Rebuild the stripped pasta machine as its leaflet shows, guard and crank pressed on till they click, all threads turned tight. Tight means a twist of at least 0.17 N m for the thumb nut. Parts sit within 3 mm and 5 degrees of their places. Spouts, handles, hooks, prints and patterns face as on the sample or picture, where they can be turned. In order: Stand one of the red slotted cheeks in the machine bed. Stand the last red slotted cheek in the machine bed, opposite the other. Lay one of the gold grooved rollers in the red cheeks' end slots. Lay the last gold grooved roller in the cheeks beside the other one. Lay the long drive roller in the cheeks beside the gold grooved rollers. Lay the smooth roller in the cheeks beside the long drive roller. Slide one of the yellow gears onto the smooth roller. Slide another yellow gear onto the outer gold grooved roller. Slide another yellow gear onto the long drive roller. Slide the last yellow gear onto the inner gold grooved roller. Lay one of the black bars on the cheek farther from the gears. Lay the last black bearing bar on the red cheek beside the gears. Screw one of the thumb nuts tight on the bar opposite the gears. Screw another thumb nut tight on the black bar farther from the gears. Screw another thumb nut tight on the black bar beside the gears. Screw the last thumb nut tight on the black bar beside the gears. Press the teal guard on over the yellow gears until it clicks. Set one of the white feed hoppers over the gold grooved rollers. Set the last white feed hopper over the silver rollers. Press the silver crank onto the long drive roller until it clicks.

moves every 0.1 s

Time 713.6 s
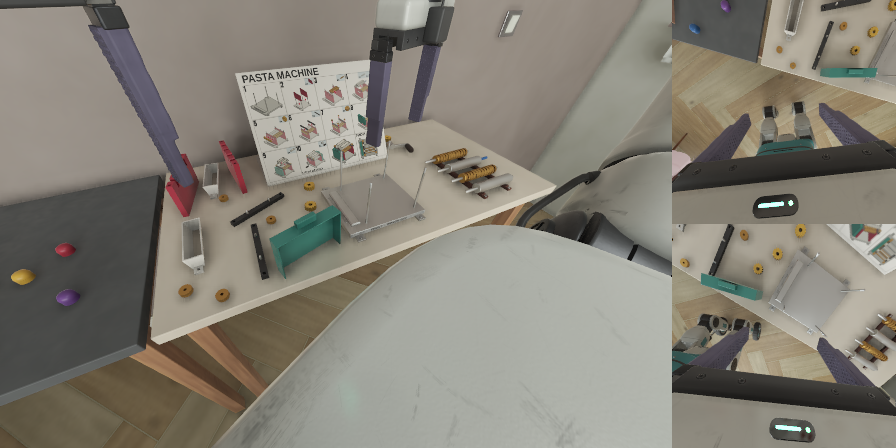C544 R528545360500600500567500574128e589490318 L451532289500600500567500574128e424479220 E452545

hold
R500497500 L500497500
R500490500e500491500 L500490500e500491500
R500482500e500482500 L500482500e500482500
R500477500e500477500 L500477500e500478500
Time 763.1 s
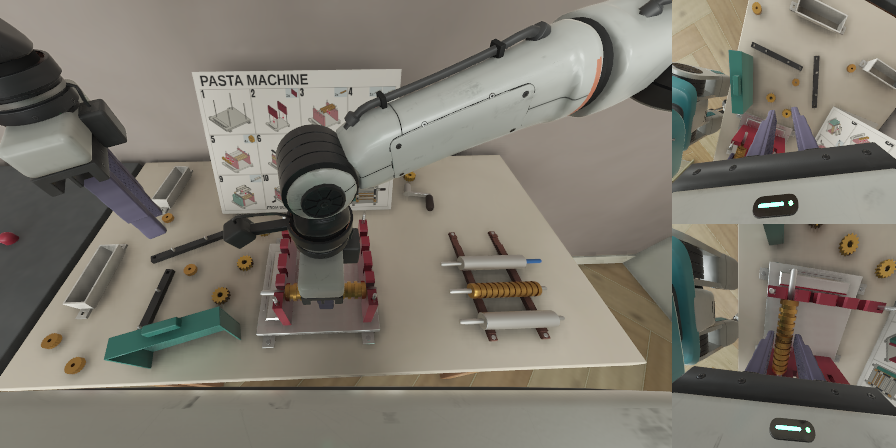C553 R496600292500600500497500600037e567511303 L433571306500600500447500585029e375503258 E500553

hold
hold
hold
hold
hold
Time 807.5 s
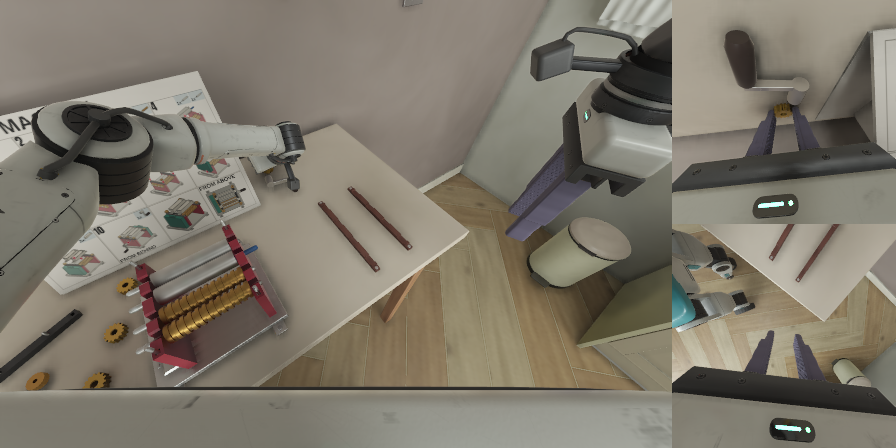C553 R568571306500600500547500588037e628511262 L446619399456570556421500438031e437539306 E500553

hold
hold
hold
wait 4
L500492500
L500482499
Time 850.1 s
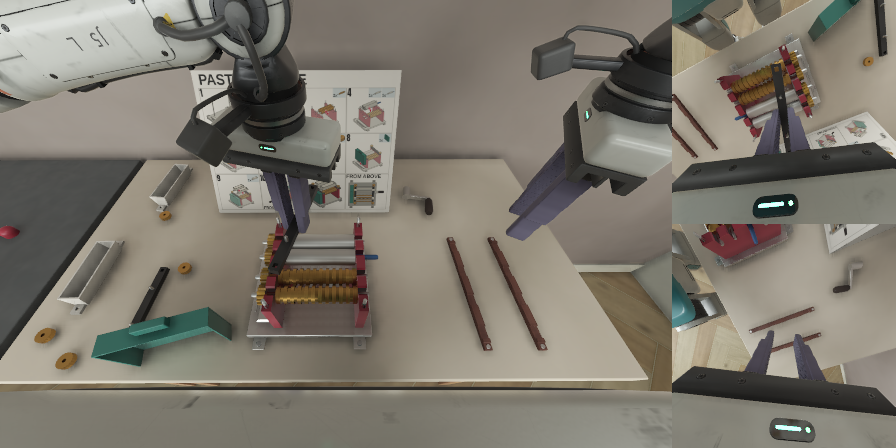C553 R568570306501600500547500588037e628510262 L488576309500600500403500524014e414520301 E500553

L550499487500484499500
L548504488500485499500
L539512490500489500500
L528519493500493500500
L515519496
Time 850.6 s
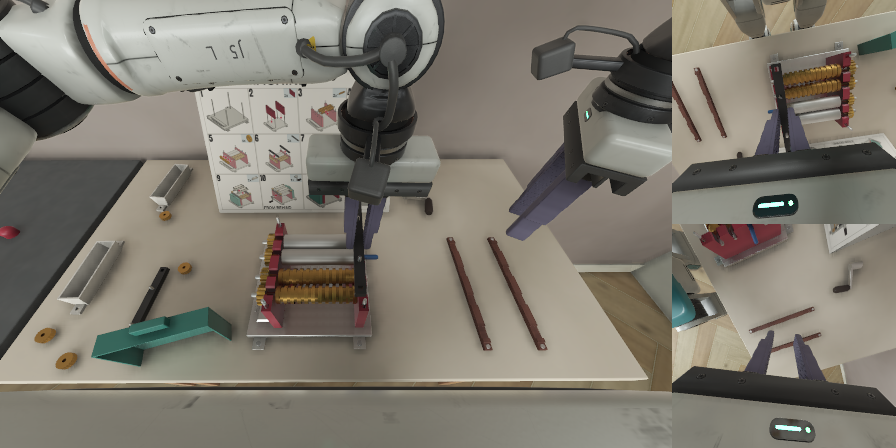C553 R568570306501600500547500588037e627510262 L510580303499600500400499500014e436519305 E500553

L506514498500499499500
L501507500
L500503500
hold
hold
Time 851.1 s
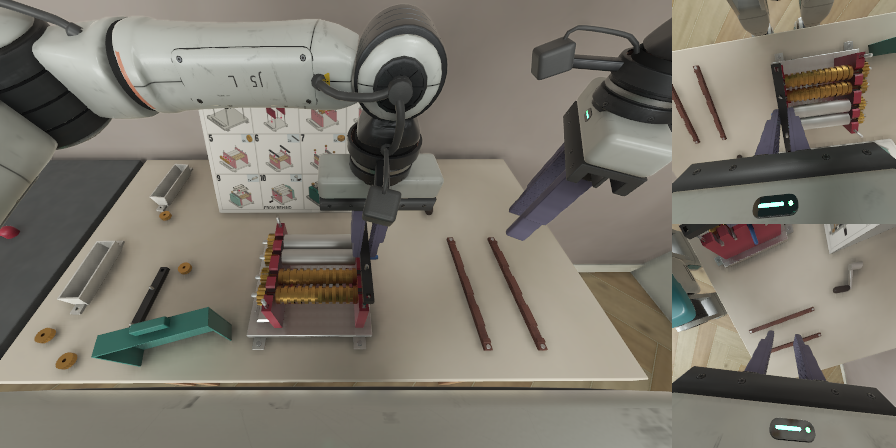C553 R568570306500600500547500588037e628510262 L512584303500600500400500499014e437521305 E500553

hold
L499502501
L499506501
L499509500
L499510500
L500512500
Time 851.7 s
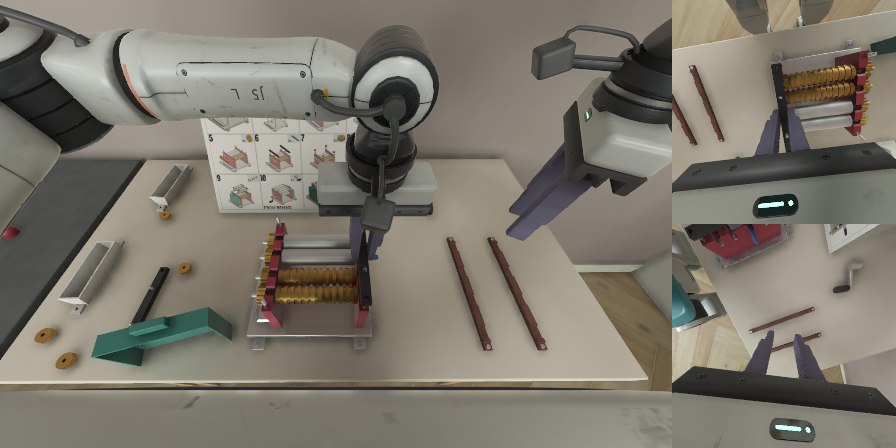C553 R568570306500600500547500588037e628510262 L511588303500600500400500499014e436522306 E500553

L500515500
L500513500
L501509500
L501505500
hold
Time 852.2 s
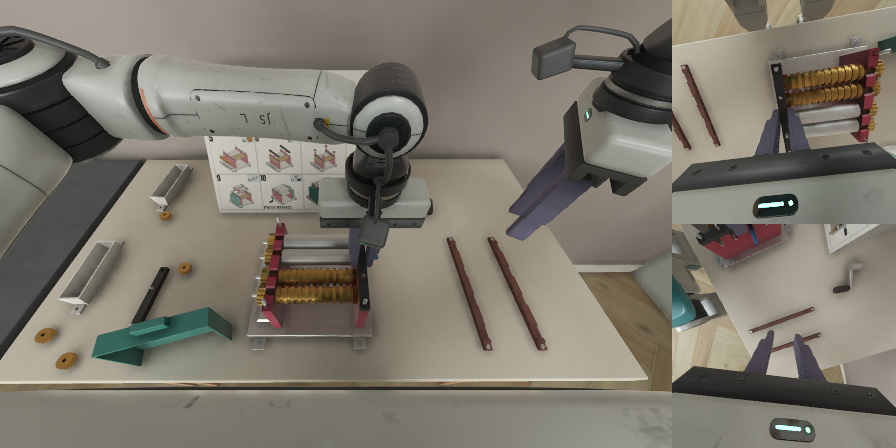C553 R568570306501600500547500588037e628510262 L512593303500600500400500499014e437525306 E500553

hold
L500501500500500499513
hold
hold
hold
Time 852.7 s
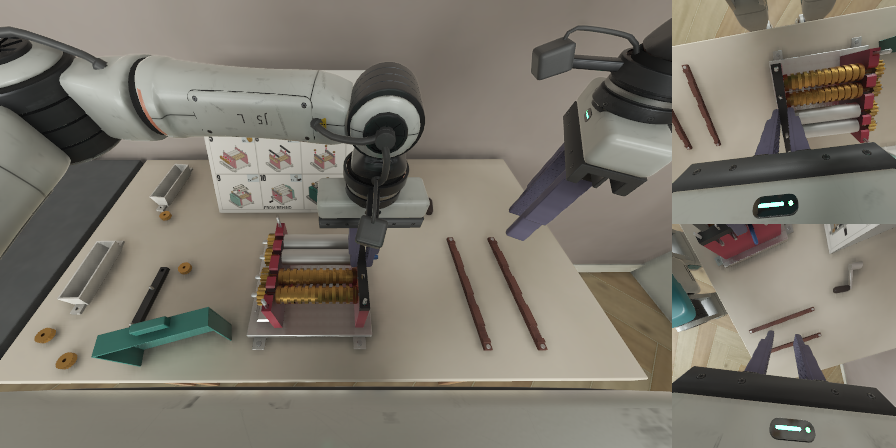C553 R568570306501600500547500588037e628510262 L512593303501600500400501499018e436526306 E500553

hold
hold
hold
hold
L500492500
L499483500500500500510
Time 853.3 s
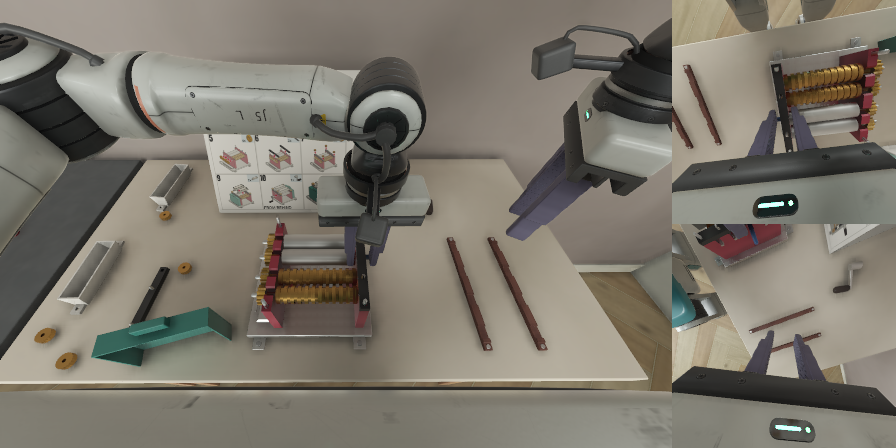C553 R568570306500600500547500588037e628510262 L511592303501600500400501499027e436525306 E500553

L491472499
L480466498
L466473496
L455484495
L449493494500501501500
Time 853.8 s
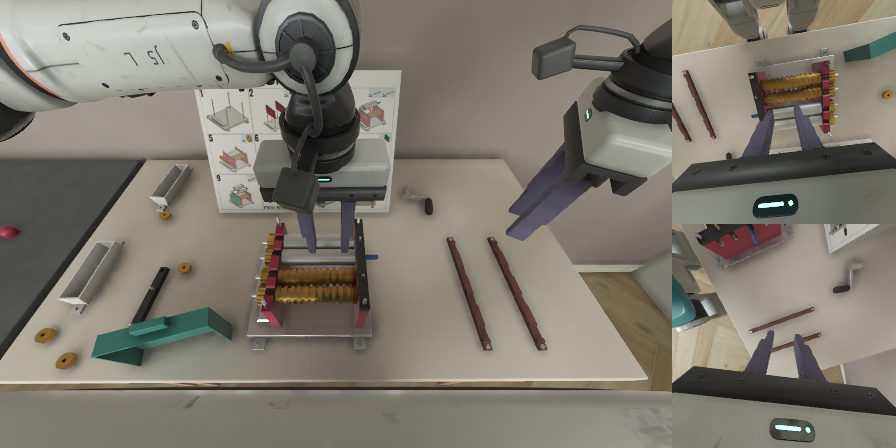C553 R568570306500600500547500588037e628510262 L498579301501600500400501499037e422519303 E500553

L449499494
L448503494
L448505494
L448506494499501501500
L449508494
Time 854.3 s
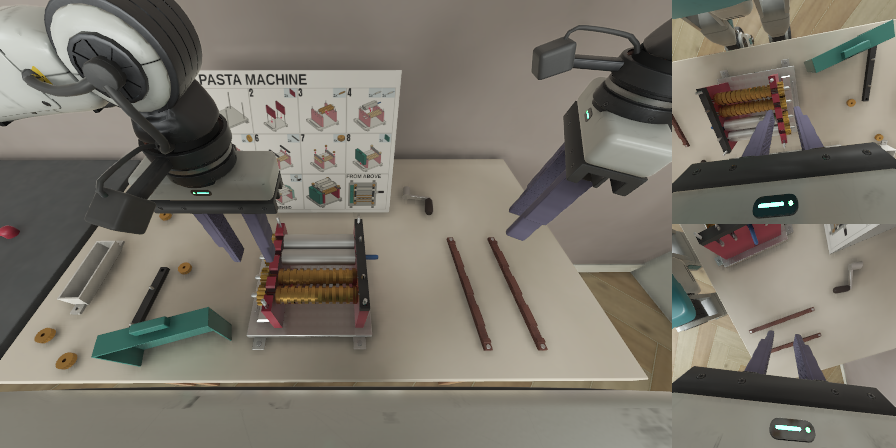C553 R568570306500600500547500588037e628511262 L467580298501600500400501501037e395523291 E500553

L449510494
L449512494500501501500e458509457
L450514494e463508454
L450515495
L451517495
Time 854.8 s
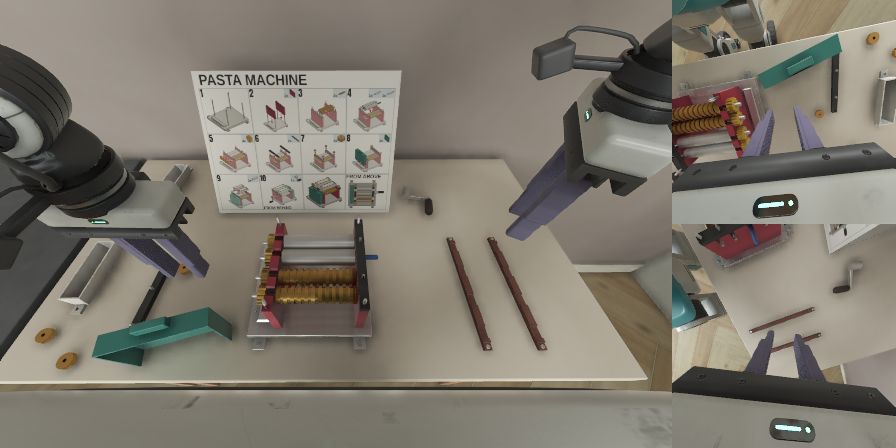C553 R568570306500600500547500588037e628511262 L442587295501600500400501502037e372529266 E500553

L451519495500501501500
L452520494
L453522494
L455525495
L458528496500501501500
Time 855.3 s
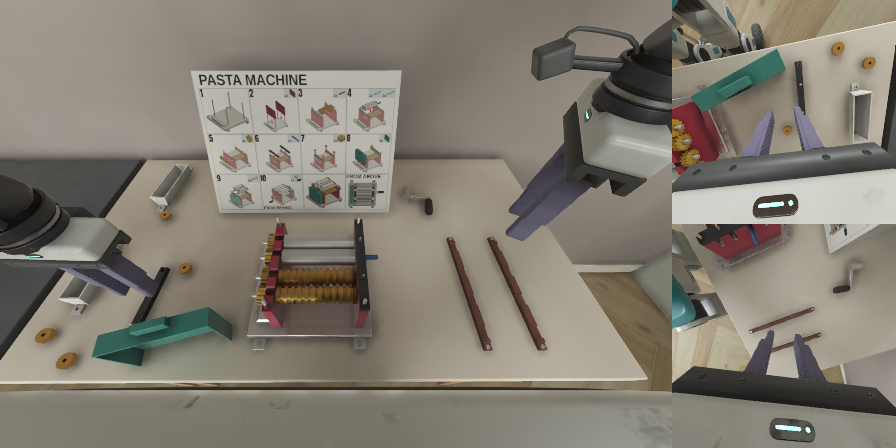C553 R568570306500600500547500588037e628511262 L414600292501600500400501503037e363533238 E500553

L467530497
L478530498
L488523499
L495515499500500500500
L499508500
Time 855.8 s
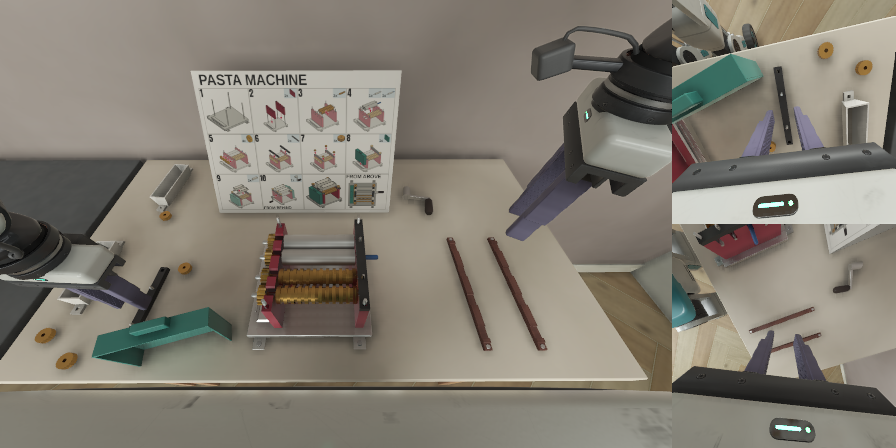C553 R568570306500600500547500588037e628511262 L405613291500600500400500504037e363533229 E500553

hold
hold
hold
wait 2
L500505501
L499511502
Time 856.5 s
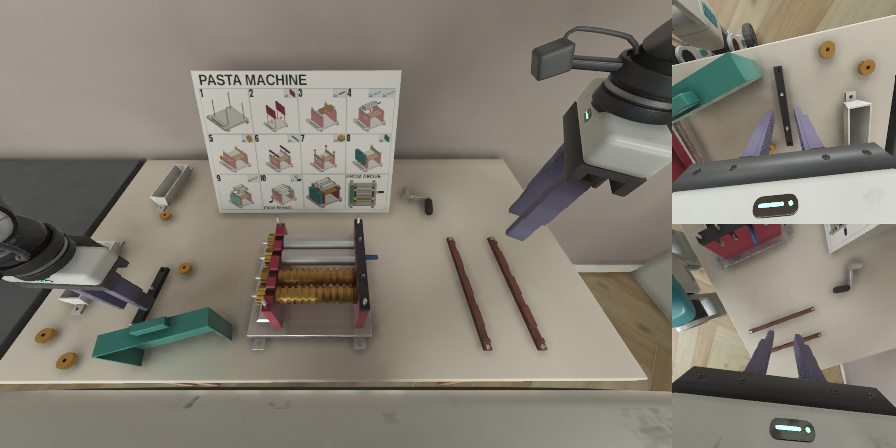C553 R568570306500600500547500588037e628510262 L405615291500600500400500504037e363533230 E500553

L499515502
L500516501
L501513500
L500509500
L500505500
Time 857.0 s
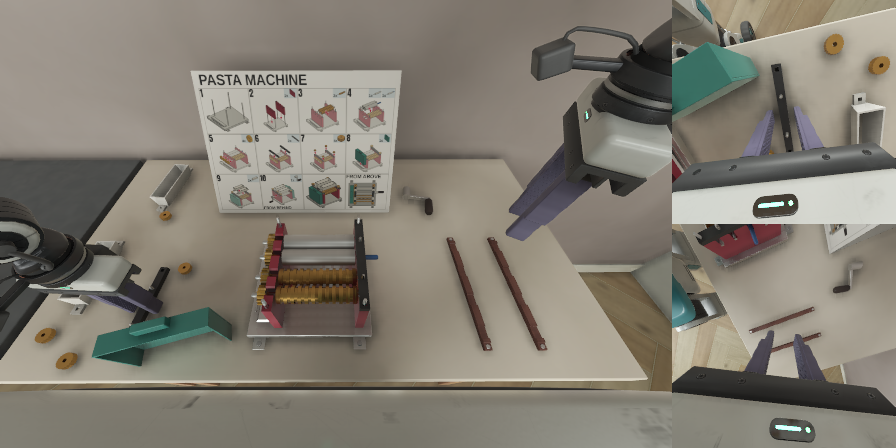C553 R568570306501600500547500588037e628510262 L405621291500600500400500504037e363534232 E500553

hold
hold
L500500500500500500463
hold
hold
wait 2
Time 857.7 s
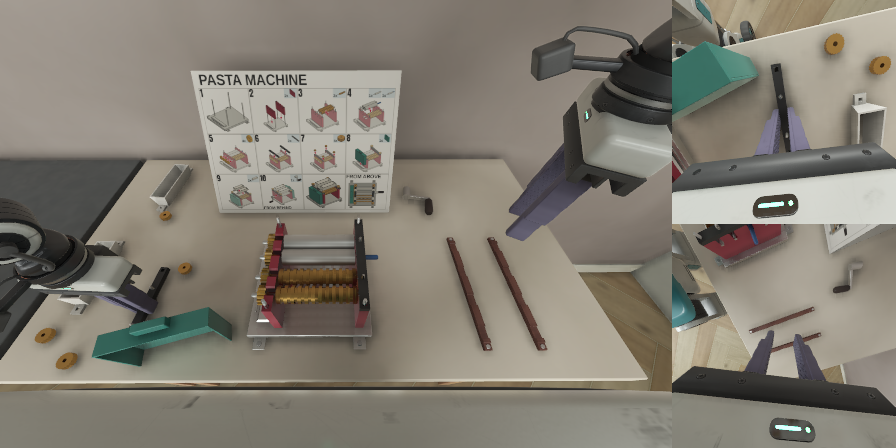C553 R568570306500600500547500588037e628511262 L405621291500600500400500504014e363534232 E500553

hold
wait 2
L500492500
L500481500
L500467500
L501455500
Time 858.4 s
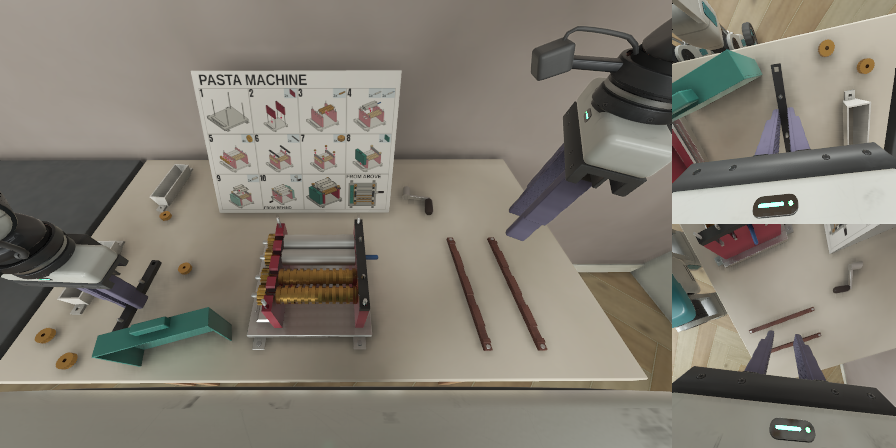C553 R568570306501600500547500588037e628511262 L405611291500600500400500504014e363533230 E500553

L504448501
L506447501500499500500
L511449502
L518452503499499500500
L531463505
